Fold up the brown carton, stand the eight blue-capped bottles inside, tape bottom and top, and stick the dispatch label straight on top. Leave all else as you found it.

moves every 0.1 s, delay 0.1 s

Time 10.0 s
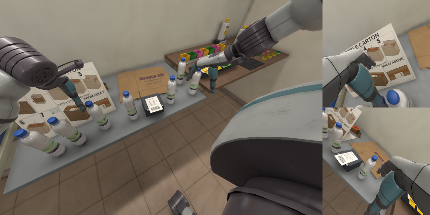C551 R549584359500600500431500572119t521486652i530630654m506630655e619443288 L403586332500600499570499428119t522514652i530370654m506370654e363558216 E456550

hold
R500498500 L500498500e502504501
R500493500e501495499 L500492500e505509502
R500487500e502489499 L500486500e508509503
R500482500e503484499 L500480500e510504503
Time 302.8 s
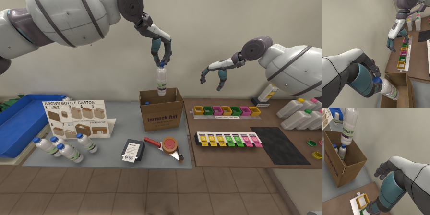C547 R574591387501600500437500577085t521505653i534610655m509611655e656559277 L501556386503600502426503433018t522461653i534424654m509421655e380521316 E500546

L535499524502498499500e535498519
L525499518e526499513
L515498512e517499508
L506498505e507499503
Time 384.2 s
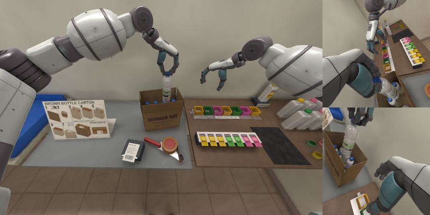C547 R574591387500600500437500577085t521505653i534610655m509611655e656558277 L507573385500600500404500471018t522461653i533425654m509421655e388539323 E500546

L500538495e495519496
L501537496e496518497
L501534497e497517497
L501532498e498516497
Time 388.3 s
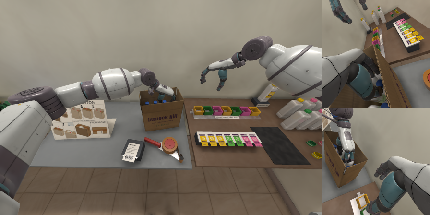C547 R574590387500600500437500577085t521505653i534610655m509611655e656558277 L507629384500600500404500471038t521471653i534413655m509414654e387568319 E500546

L500452502e498476504
L500455501e499478504
L500460501e500481503
L500469502e500486502
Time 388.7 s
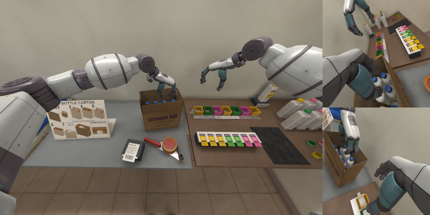C547 R574591387500600500437500577085t521505653i534610655m509611655e656558277 L507609384500600500404500471038t521471653i534413655m509414654e386558320 E500546

L500480501e501490502
L500492500
hold
hold
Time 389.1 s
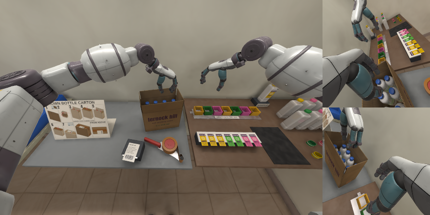C547 R574591387500600500437500577085t521505653i534610655m509611655e656558277 L507600385500600500404500471038t521471653i534413655m509414654e386553321 E500546

hold
hold
Lt500508502i500488500m500495501
Lt500529501i500467496m499482500
Lt500554491i498447487m498452492
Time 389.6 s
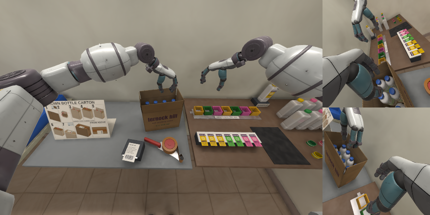C547 R574590387500600500437500577085t521505653i534610655m509611655e656558277 L507600385500600500404500471042t521473653i534410655m509412654e386553321 E500546

Lt499557481i496444478m497437480
Lt500542478m497455482
Li498482487
Lt501507493m499490493
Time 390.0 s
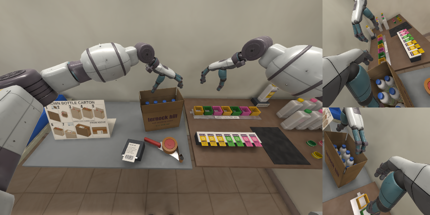C547 R574590387500600500437500577085t521505653i534610655m509611655e656558277 L507600385500600500404500471119t521537639i530346636m506350639e386553321 E500546

Lt501503496
hold
hold
R494501502499501501500t500502500i500499500m500498500 L494501498500501498500
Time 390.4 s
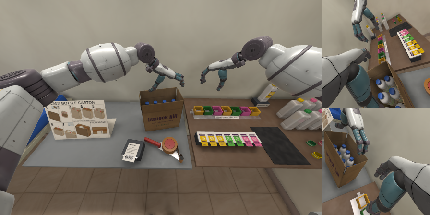C547 R574590387500600500437500577085t521505653i534610655m509611655e656558277 L507600385500600500404500471119t522544630i530341630m506340632e386553321 E500546

R486503505497502503500t500506500i500496500m500495500 L486503497501502497500
R474506509495504504500t500509500i500492500m500492500 L475507495502503494500
R464507513494506505500t500511500i500490500m500490500 L465509493502504492500
R456509516493507507500t500511500i500490500m500489500 L458511491502505490500
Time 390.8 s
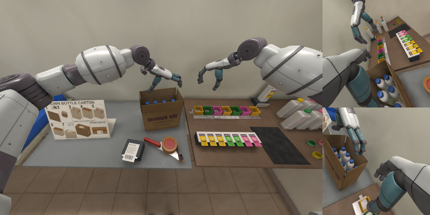C546 R568592389496600496439501579075t521511653i534606655m509606655e652560282 L502601383505600502404505474119t522545630i530341630m505340632e379557317 E500546

R453509517492507508500t500510500i500490500m500489500 L457511491502505489500e462518465
R453510517492508508500t500509500i500490500m500489500e474509531 L463515492501504490500
R454510517492508507500t500509500i500489500m500494500e473508529 L472519494501504493500
R455510517492508508500t500507500i500494500m500495500e471510527 L484523496500503496500
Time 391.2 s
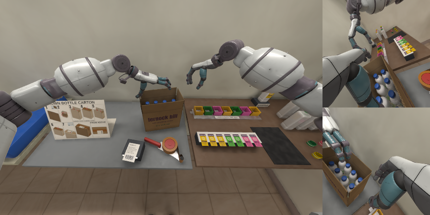C547 R549596395485598485448505585049t522523653i534593655m509592655e643564295 L486606379520598504404520481119t522545630i530341630m505340632e365565302 E500546

R454511517492508508500t500502500i500496500m500496500e470512526 L493524499500501498500
R454512517493508508500t500502500e470512525 L499519500
R453512516493508508500t500503499i500496499m500498499e469512523 L501514500
R454510516493508508500t499500500i500499500m500499500e468511522
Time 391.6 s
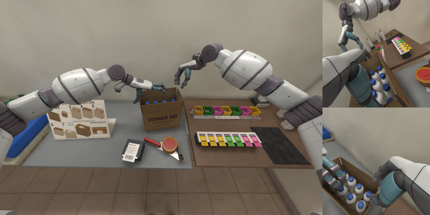C547 R528600402471593475457511590037t522529653i534586655m509586655e629569307 L481615378524597504404524484119t522545630i530341630m505340632e362570298 E500546

R455511515493507507500t500501500e467511520 L500501500
R461515513493507506500e471512516
R469514511495506505500i500498500m500499500e477511511
R481516507497504504500t500504500i500494500m500495500e486510505
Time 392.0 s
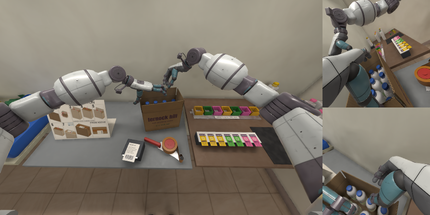C547 R508605409459586468466518592034t521531653i534585655m509585655e615574316 L482617379524597504404524484119t522545630i530341630m505340632e362571298 E500546

R491518503i500494500m500495500
R498518501t500504500i500494500m500495500 L501500499
R500517500t500503500i500494500m500495500
R500514500t500503500i500494500m500495500
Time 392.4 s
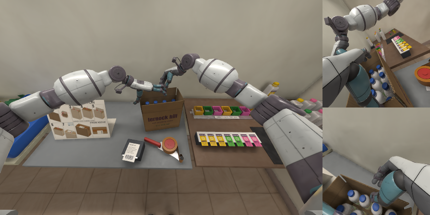C547 R502612411455583467468519593024t522535653i534578655m509580655e610578317 L482617379524597504404524484119t522545630i530341630m505340632e362571298 E500546

R500510500t500504500i500494500m500495500
R500504500t500504500i500493500m500495500
R500501500t500504500i500493499m500495500
Rt500504500i500494499m500495500
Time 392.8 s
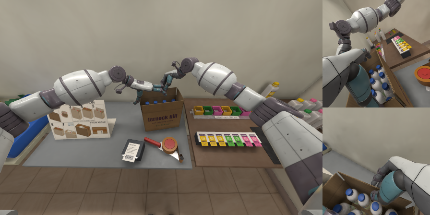C547 R502617410455583468468519593013t522539653i534570655m509573655e610580316 L482617378524597504404524484119t522545630i530341630m505340632e362571298 E500546

Rt499504500i500499499m500495499
Rt499504500m500494500
Rt500504500
Rt500505500m500501500
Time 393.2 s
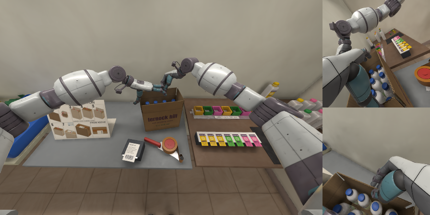C547 R502617410455583468468519593004t521543653i534568654m509567654e610580316 L482617378524597504404524484119t522545630i530341630m505340632e362571298 E500546

Rt501508498i499497499m500497498
Rt502515494i498492497m499492495
Rt502521492i497489496m499488494
Rt502520492
Rt502521492i498490496
Rm498489495
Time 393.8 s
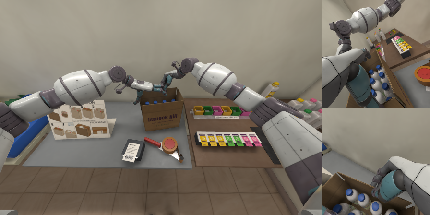C547 R502617410455583468468519593000t521547653i533566654m510566654e610580316 L482617378524597504404524484119t522545630i530341630m505340632e362571298 E500546

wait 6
L504500501
L510500501
R501499500 L517500502
L523501504
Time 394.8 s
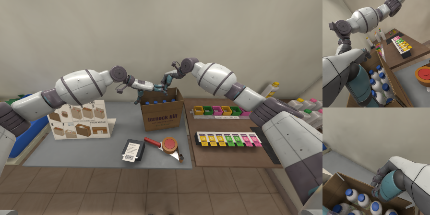C547 R502617411455583468468519593000t521546653i534566654m509565654e610580316 L484617379524597504404524484119t522545630i530341630m505340632e364571299 E500546

L527505505
L529509504
L526515503t499499501
L522517503e515507510
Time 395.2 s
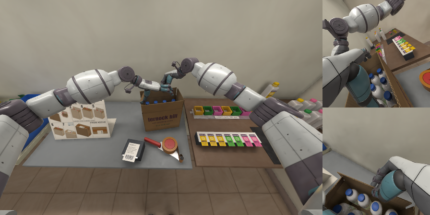C547 R502617411455583468468519593000t521546653i534566654m509565654e610580316 L494619381523597504404524484119t522545629i530341630m505340632e371573305 E500546

L517511504
L514501505500500501500
L517490507500500504500t500498501
L522482508499500507500
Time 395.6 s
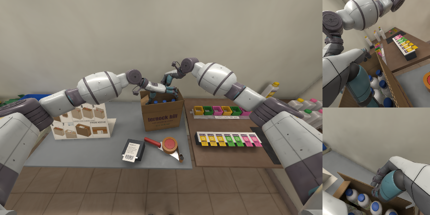C547 R502617411455583468468519593000t521546653i534566654m509565654e611580316 L501623382522597504404523484119t521545629i530341630m505340632e376574309 E500546

L529481508498500512500
L532486506498500516500e540468533
L526493504498500517500t500501499e539469529
L513499502498500517500
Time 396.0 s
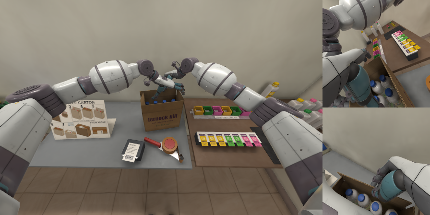C547 R502617410455583468468519593000t521546653i534566654m509565654e610580316 L512616386506600501402506483119t521543631i530341630m505340632e390564321 E500546

L498502499498500515500
L487503498498500512500
L479504497499500509500
L476504496499500507500
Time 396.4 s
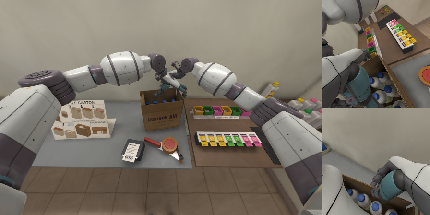C547 R502617410455583468468519593000t521546653i534566654m509565654e610580316 L511617386484599497403483483119t521544630i530341630m505340632e399556327 E500546

L476507496499500505500
L477513496i500502502e486500494
L480519496500500500500
L483522497500499498500i500502503m500502501
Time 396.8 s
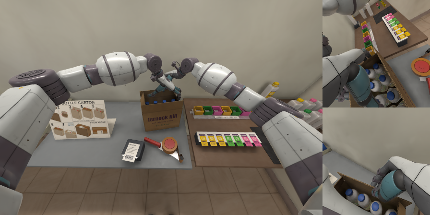C547 R502617411455583468468519593000t521547653i534566654m509565654e610580316 L502619384478597496404477484119t521544630i530339629m506338631e394555325 E500546

L489525499501499494500i499502503m500502501
L494526500502500491500i499502502m500502501
L498526500502500490500
L500532500501500488500t501499501
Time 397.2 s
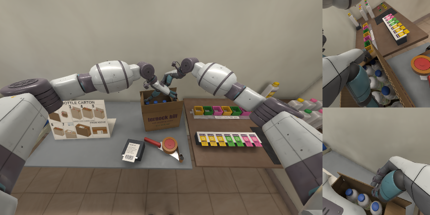C546 R502617411455583468468519593000t521547653i534566654m509566654e610580316 L498627383486599498402486483119t520545629i530340631m506340631e387561320 E500546

L498538501500500486500
R500500503499500500500t501519493m498487493 L496542501500501485500t505499502e484534482
L493542501i501501500
R497503504 L497502504499500499500t507498503i500502500m500501501 B500500500
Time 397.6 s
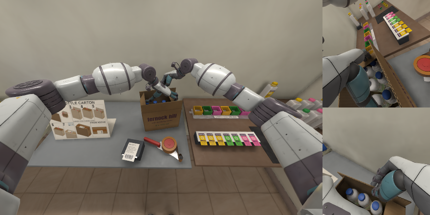C546 R501617412454583468468518593000t522548652i534567654m509567655e608581318 L499630386484599501403484482119t517545628i529341631m506340631e388562323 E500546

Lt507497503i500501500
Rt502521492m500490496 L501500502500501488500t502499501m499503503
L497505499t498500500i500499500m499502502
Lt497501499
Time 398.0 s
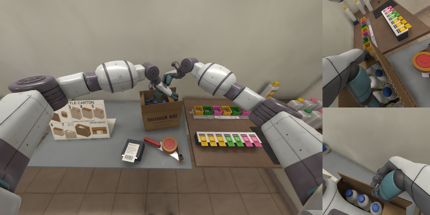C547 R501617411454583468469519593000t521546653i534566654m509565654e609580316 L499630384479598500404479482119t524543631i530342631m507339631e390560322 E500546

Lm499504502
hold
R499503500500500500500m498490494 Lm500503502
hold
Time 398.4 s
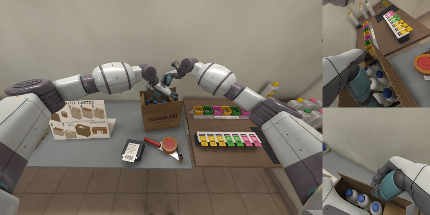C547 R501617411454583468469518593000t522546653i534566654m510565654e609580317 L499629385484599501403485482119t521544630i530341631m505340632e388562321 E500546

R499502499 Li500499500
hold
L499502500499500501500
L498502499497500502500i500501500
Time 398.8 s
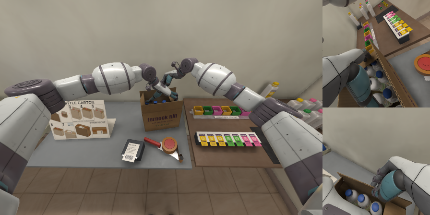C547 R502617411454583469469518593000t521547653i534566654m509565654e610580316 L500629385485599501403485482119t521544630i530340631m506340632e388562321 E500546

R499501500 L498497499496500503500m500503501
L499490499
L500482499499501499500m501503501
L499476498500501495500
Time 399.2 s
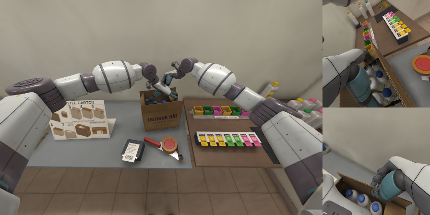C547 R501617411454583468469518593000t521546653i534566654m509565654e610580316 L499627384483598498403483482119t521544630i530341631m505341632e389561322 E500546

L495474497501500490500e482497489
L489474496502500485500m500498499
L480478493502500482500
L471484491502500482500
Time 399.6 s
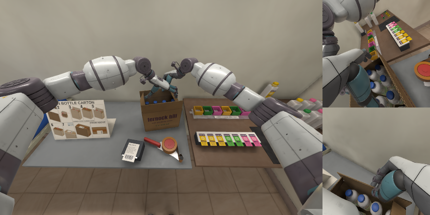C547 R501617411454583469469518593000t521546653i534566654m509565654e609580316 L498616384497600500402497483119t521544630i530341631m506342633e382560317 E500546

L470491491502500482500
L474500492502500483500
L485511495502500487500e480519475
Rt504521492 L497518498501500491500
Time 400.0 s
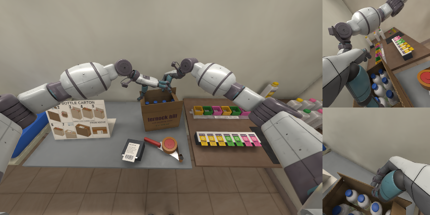C547 R502617411454583469469518593000t521547653i534566654m509565654e610580317 L488611380522597504404523483119t521544630i530341631m506340632e366568303 E500546

L511516501500500495500
L520510504500500497500
L524505505501500497500
L524508504501500496500
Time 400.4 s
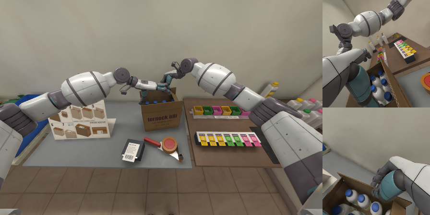C547 R502617411454583468469518593000t522546653i534566654m509565654e610580317 L491617380531595505407532484119t521544630i530341631m506340632e366574301 E500546

L522512503501500494500
L519516503501499492500
L515515502501499493500e508518498
L511513501501500494500t501498501e505514498
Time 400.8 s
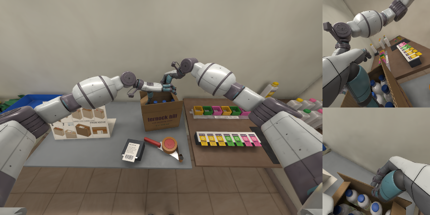C547 R502617411454583468469518593000t522546653i534566654m509565654e610580317 L500621382539592506409539484119t521545629i530341631m506340632e372581303 E500546

R499500499 L506507501e503510498
L502505500
Lt501498502
hold
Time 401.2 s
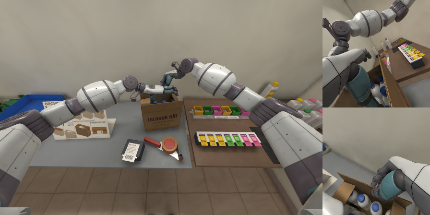C547 R502617411454583468469518593000t522547653i534566654m509565654e610580316 L503624383543590507411543484119t521545630i530341631m506340632e373585303 E500546

hold
L501503499500500501500t501498502
L501506499500500504500t501497502
L502509500499500508500
L501513500498500512500
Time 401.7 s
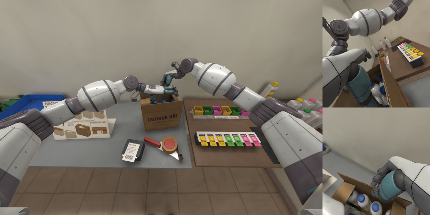C547 R502617411454583468469518593000t522547653i534566654m509565654e610580317 L503625382540592507410540484119t521544630i530341631m506340632e374583304 E500546

L499515501498500515500
L496516501498499516500t501500500e510478516
L494515502498499515500e511480515
L493514503498500514500t500502499e511485513
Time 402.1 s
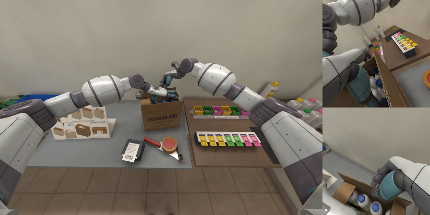C547 R501617411454583468469518593000t522547653i534566654m509565654e609580317 L502631382519598504403519483119t522541632i530341631m506340632e378575311 E500546

L493515503498500511500t500502498e510492510
L495514502498500507500t499502498e507496507
L496512502499500504500t499502498
Rm498489494 L497511501
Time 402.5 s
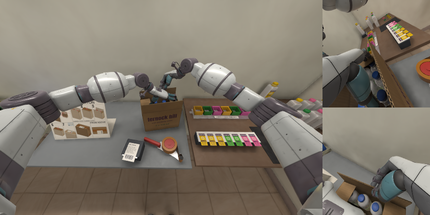C546 R501617411454583468469518593000t522547653i534566654m509565654e609580317 L499636384503600501402503483119t522543631i530341631m506339631e382570316 E500546

L498509501t499502498
Lm498502502
Lt499502498
Lm498503503
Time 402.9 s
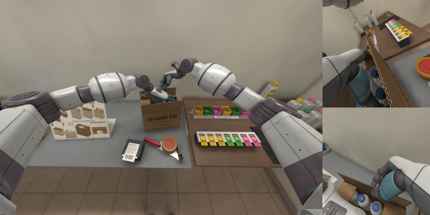C546 R501617411454583469469518593000t521547653i534566654m508565654e610581317 L499638384501600501402502483119t522544631i530341631m507339630e383570316 E500546

Lt499502498
Lm498503503
hold
hold
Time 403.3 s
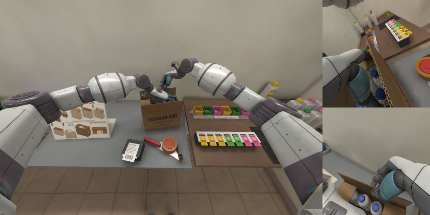C546 R501617411454583469469518593000t521547653i534566654m507565654e610581317 L499638384501600501401501483119t522544630i530341631m507339631e382570316 E500546

R500501498502500500500t504520493i498491497m500489495 Lm497504502
R501501495505500501500t504518493i498492497m500490495
R501501490510499502500t503517494
R502502485513499502500t503516494i498493497m500491495
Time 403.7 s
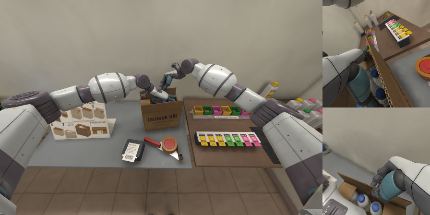C546 R502617410454584472469514594000t521547653i534566654m508565654e612581315 L499638384501600501401502483119t522544630i530341631m506339632e383570316 E500546

R502504482515500502500t503515495
R502505481516500503500
R502507480514499503500t503514495
R502509481512499502500m498489495e519510478
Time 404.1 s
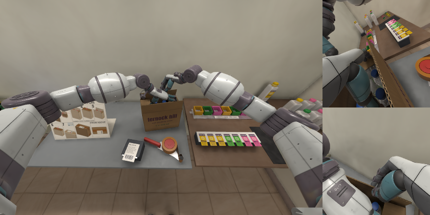C547 R503618405451587491469492595000t522547653i533567654m510567654e621586306 L499638383502600501401502483119t522544630i530341631m506340632e383570316 E500546

R501508484508500501500
R500507488503500501500
R500507491t502513495m499489495 Lt499501499
Lm500504503
